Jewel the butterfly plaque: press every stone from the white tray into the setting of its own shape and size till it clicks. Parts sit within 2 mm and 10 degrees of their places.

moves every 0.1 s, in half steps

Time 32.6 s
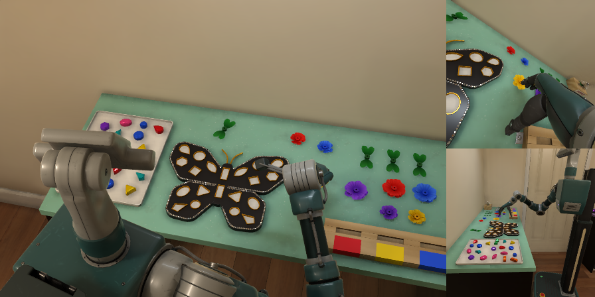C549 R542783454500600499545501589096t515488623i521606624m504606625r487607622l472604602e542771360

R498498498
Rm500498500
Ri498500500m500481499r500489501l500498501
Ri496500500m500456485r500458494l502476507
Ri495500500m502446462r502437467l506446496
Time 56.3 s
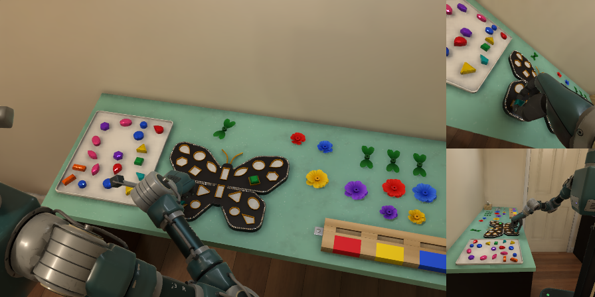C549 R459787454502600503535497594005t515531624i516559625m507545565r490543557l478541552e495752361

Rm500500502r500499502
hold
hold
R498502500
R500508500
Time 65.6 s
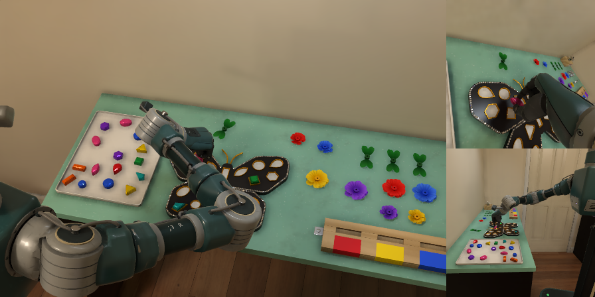C549 R476783487503600501588497548005t515532624i516560625m507545563r490542556l478541551e496734403

R541514491502508498500
R518514497
R504514499500502500500
R498512498e500500500
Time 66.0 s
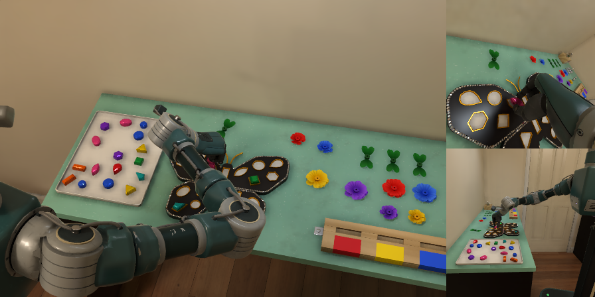C549 R482786486504600501590496544005t515532624i516560625m507545563r490542556l478541551e497735401

R498508498e502494502
Re500498500
hold
hold
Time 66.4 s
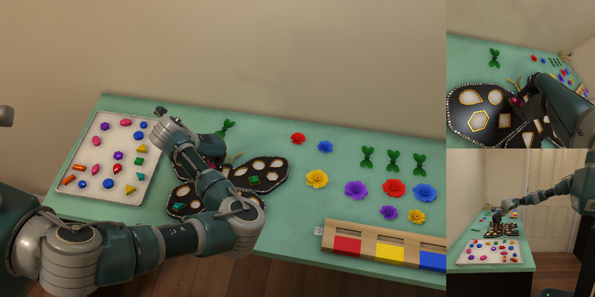C549 R482788486503600501590497544005t515532624i516560625m507545563r490542556l478541551e497734401

hold
R498502498500498500500
R498506498
R500510498
R498510500
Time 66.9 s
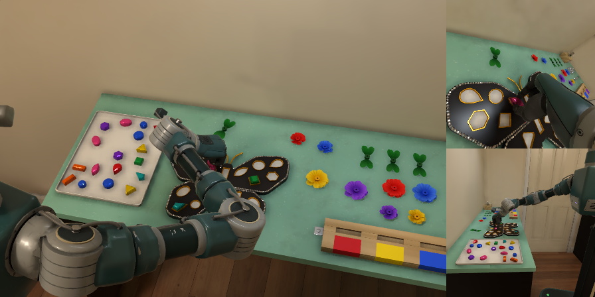C549 R482789486503600501589497545005t515532624i516560626m507545563r490542556l478541551e497735400

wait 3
Rt501506498i501494498
Rt500501500i500500501
R498500498t500499500i500501500
Rt500499500i500501500
R498498498t500498500i500502499
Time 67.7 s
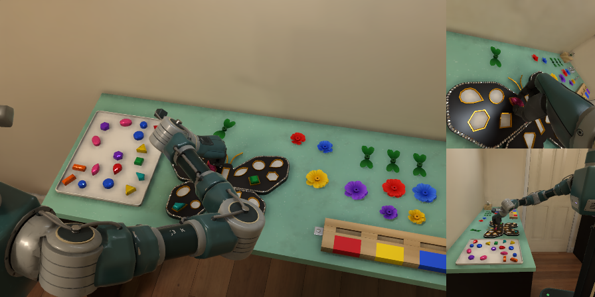C549 R482789486503600501589497545007t515531624i515562626m507545563r490542556l478541551e497735400

R498496498t500497500i499503500
R498486498t500496500i499504500
R500478500t500498500i499504500m500500502r500499502l500499501
R507476503i500502500m500499505r501497503l501497503
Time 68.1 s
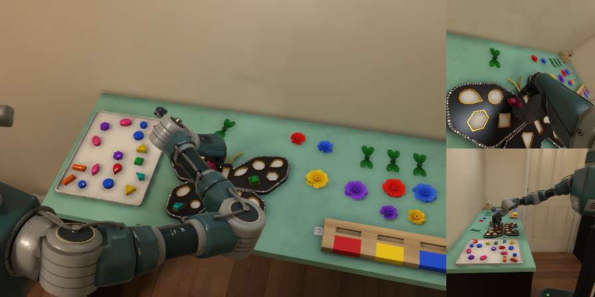C549 R482787486503600501589497545013t515527624i515566626m507545564r490542557l478541551e497734400

R513482506m500499504r500499506l501498505
R520490511m499499507r500500504
R520498511r500500503l500500502
R512506508m500500505r500500502l500500502
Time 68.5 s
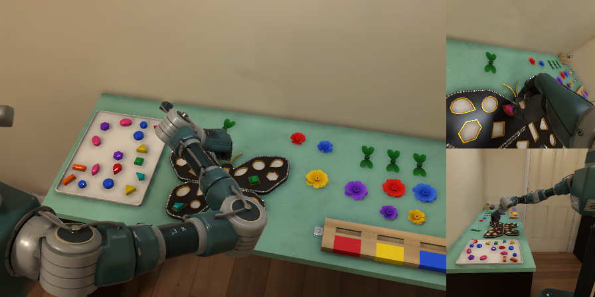C549 R486785488503600501589497545013t515527624i515567626m506543571r490540562l479539556e498733400

R502512502r500500502
R498516498r500500502l501500502
R498520498m500501501r500500502
R498524498r500500502l500500502
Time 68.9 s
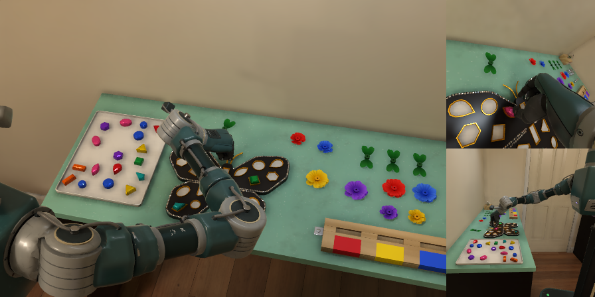C549 R487786488503600502589497545012t514528624i515567626m507543574r490540565l479539558e498734400

R500526498t501499501
R499524496t502499501
Rt503499501
hold
Rt504498501
R499522496t504496501i500502499
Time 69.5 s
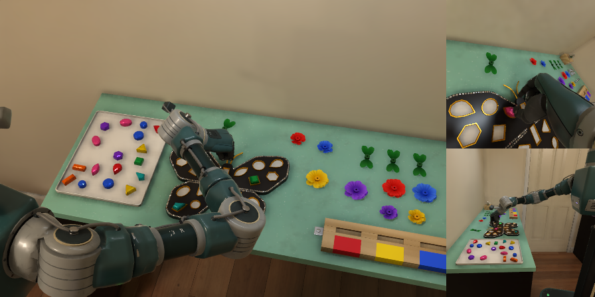C549 R487786488502600502589497545013t513528624i515567626m507544574r490540566l478539560e498734400

R499508496497498496500t505495501
R495492497499494496500i500502500e508490497
R477482508502484498500t504495501e507486503
R457476522502472498500t501497501
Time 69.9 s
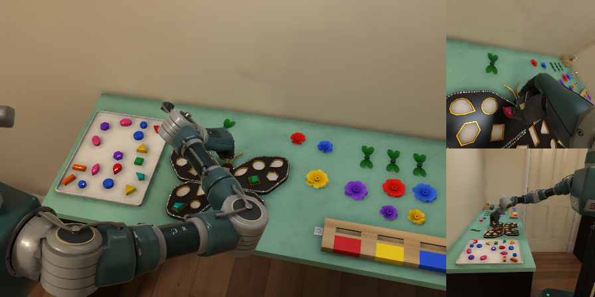C549 R486785489503600501586497550018t518523625i515569625m507544574r490540566l478539560e499732400

R437484533500466498500t498501500
R424490544500466498500t497502500
R419496549500466500500t498502499
R416498551500466500500e469498546
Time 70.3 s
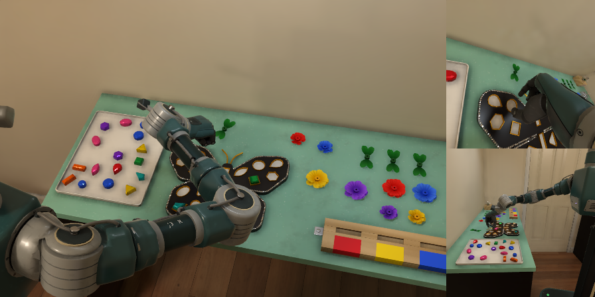C549 R471783498503600501571497570018t516524625i515569625m507544574r490540566l478539560e494732408

R416500551500466500500e467496546
R414498552502466500500e464498547
R414498552502466500500e461500545
R414498552500466500500e457498546
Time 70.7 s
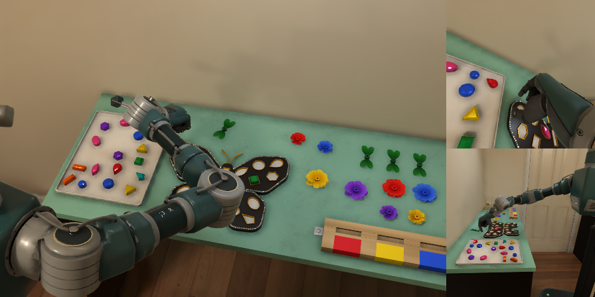C549 R453783510503600502551497586017t516524624i515569625m507544574r490540566l478539560e486731418

R416498551500466500500e455496546
R416498551502466500500e453496545
R414500552502466502500e449496543
R415500549500466502500e446494542
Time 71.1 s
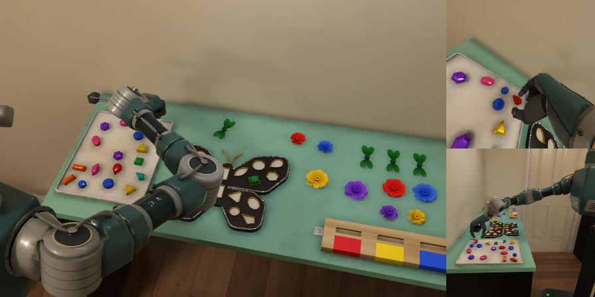C549 R435783521502600503528497596017t516524624i515569625m507544574r490540566l478539560e476730428

R419502549502466500500e444494540
R426506543502468500500
R445514532502470500500
R465520520502476500500
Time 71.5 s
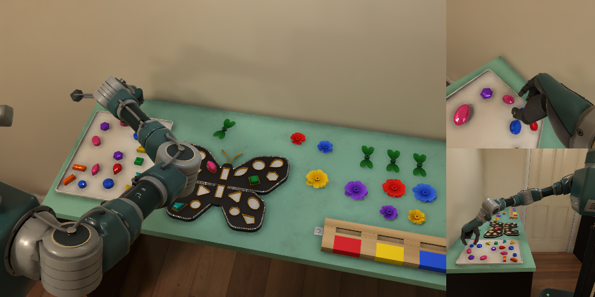C549 R419784530501600503504497600017t516524624i515569625m507544574r490540566l478539560e465729435

R483528509500486500500
R494532501
R500528498
R498520498
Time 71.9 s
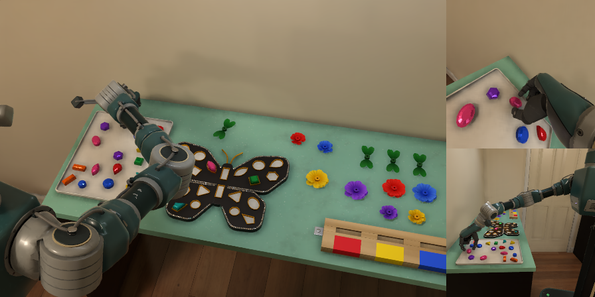C549 R418790532501600503497497600017t516524624i515569625m507544574r490540566l478539560e462732436

R498510498
hold
hold
R500500498502500502500t500504500i500495500
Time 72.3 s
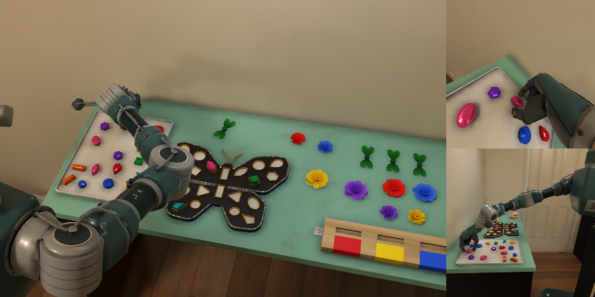C549 R418792532501600503497497600017t516524624i515569625m507544574r490540566l478539560e461733435

R500502498
Ri500494500
R498502498500502500500t499504500i500494500
Rt499504500i500494500
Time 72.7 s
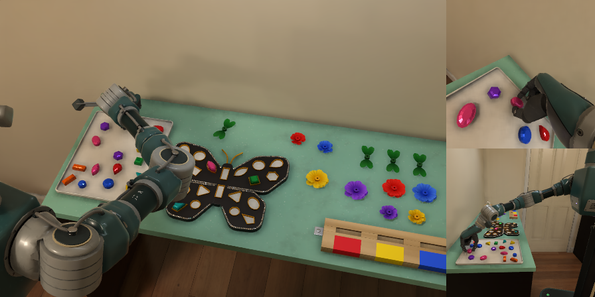C549 R417792532500600504498496600011t515527625i515563626m507544574r490540566l478539560e462733435

Rt500502500i501497499
Rt501506498i501493497m500500498r500500498l501501498
Rt501511497i502490496m500500497r500500497
Rt501512497i501490497m500500497r500500497l501500497
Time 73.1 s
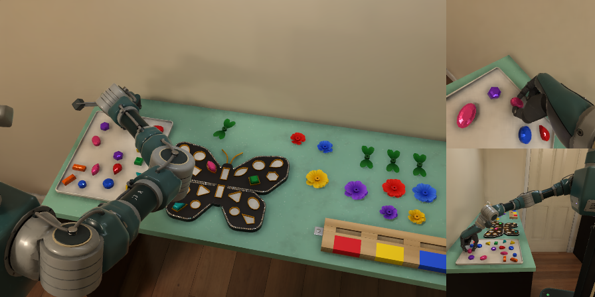C549 R418792532500600504498496600010t515527624i516561625m507544572r490540564l479540558e462733435

Rm500500497r500500497l500500497
Rm500500497r500500497
Rm500500497r500500497l500500498
Rm500500497r500500497l501501498
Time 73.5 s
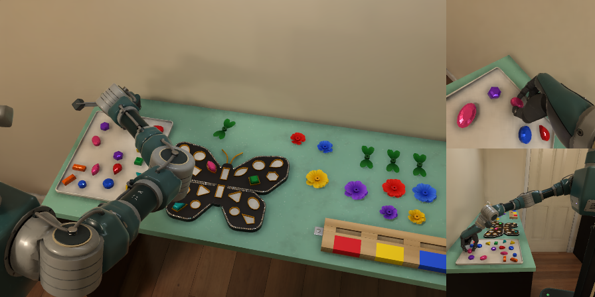C549 R417792531500600504498496600010t515528624i515561625m507544568r490540560l479540554e462733435

hold
R498500498m500500497r500501497l500501498
R498484498500498500500
R501468496500496500500m500500497l500501498
R513460480500488500500e539478489
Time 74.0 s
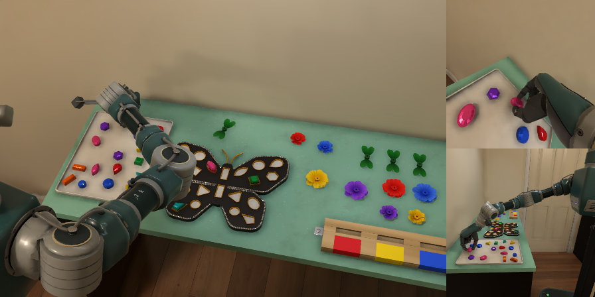C549 R418789531500600504497496600010t515528624i515562625m507544565r490541557l479541552e463732435

R527464457500480500500t502512497i502490497m500501498r499501499l500501499
R544472436500476500500
R553484420500476500500
R557492411500476500500r500502499
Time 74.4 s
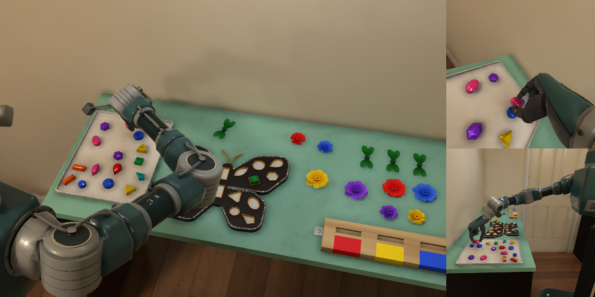C549 R426783519500600504481496598010t516528624i516562625m507545563r490542556l478542551e479729426

R559498408498476500500e584488422
R561500408498476500500
R561500408498474500500
R561502406498474500500
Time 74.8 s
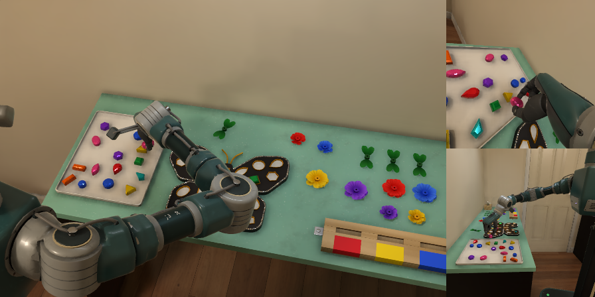C549 R440783500499600504464496593010t516528624i516562625m507545563r490543556l478542551e496727408

R561500406498476500500
R561500406498476500500
R559500408500474500500
R556504413500474500500e534474413
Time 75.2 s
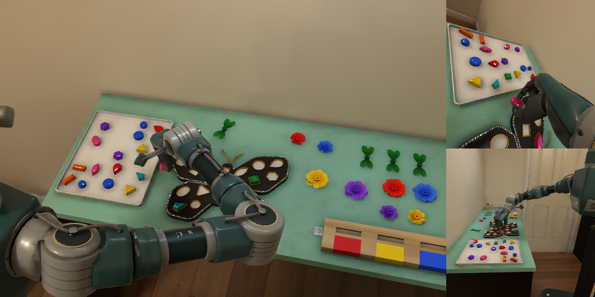C549 R453783480499600504447496585010t516528624i516562625m507545563r490543556l478542551e507723388

R551506422498476500500
R538510441498478500500
R526516461498482500500
R513518481498490500500
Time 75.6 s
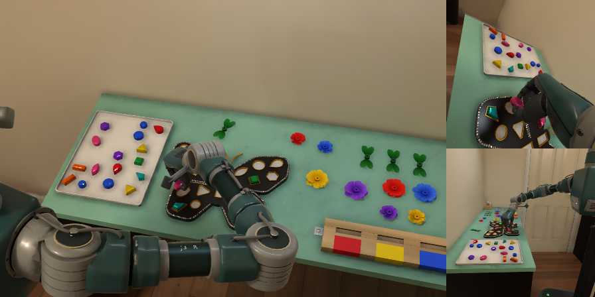C549 R461784468498600503435496576010t516528624i516562625m507545563r490543556l478542551e511720375

R503516493
R498512498
R498508498
hold
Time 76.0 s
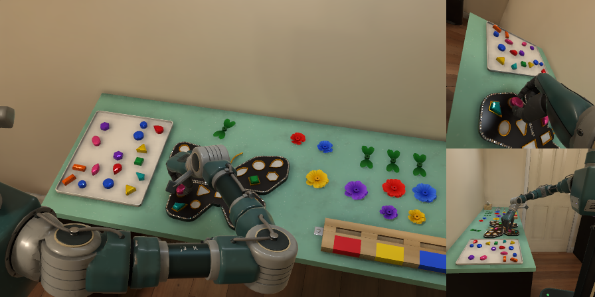C549 R463787466498600502433497574010t516528624i516562625m507545563r490543556l478542551e510721375

hold
hold
R498502500
R498506500500498500500
R498510498
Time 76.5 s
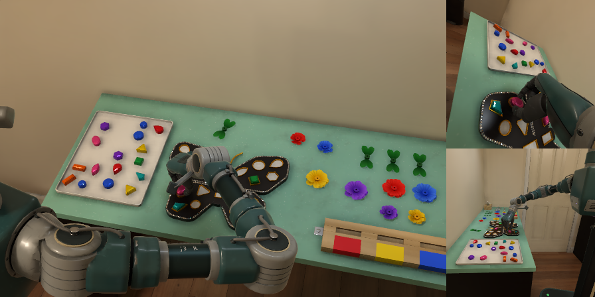C549 R463789466497600502433497574010t516528624i516562625m507545563r490543556l478542551e510721375

R498510498
hold
hold
Rt501508498i500492498
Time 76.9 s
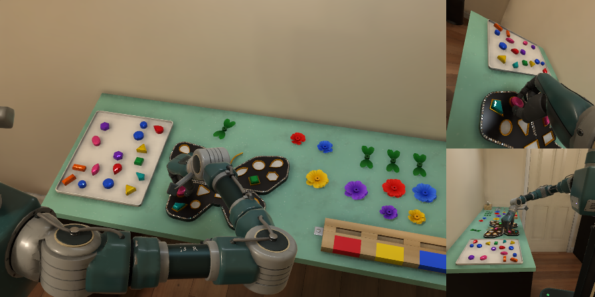C549 R463789466497600502433496574010t516528624i516562625m507545563r490543556l478542551e510722375

Rt500503499i500497499
R496500499t500499500i500501500
Rt500499500
Rt500498500i500502500
R498496498t500498500i500502500
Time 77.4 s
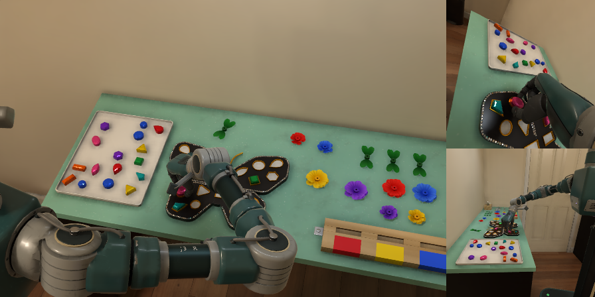C549 R463790466497600502433497574014t516526624i515564625m507545563r490543556l478542551e510722375

R498488498t500496500i500504500
R496478501t500497500i500504500m500499502r500499501l500499501
R491476508t500499500m500499505r500499502l500500503
R486482515t500501500i500502500m500500506r500498506l500499504
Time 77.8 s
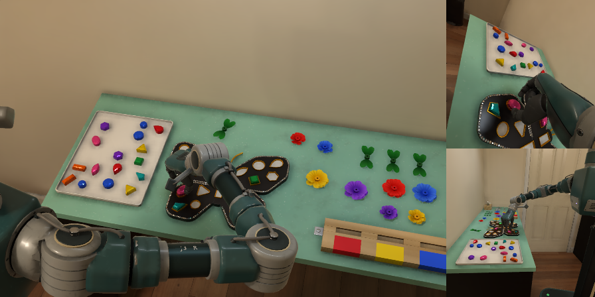C549 R462786467497600502433497574018t516523624i515568625m507544565r490542557l478541552e510721376

R481490520m499500506r500499504l501497504
R481498520t499501500m499500505r500499506l501498505
R486506513m500499504r500499505
R493512505m500499503
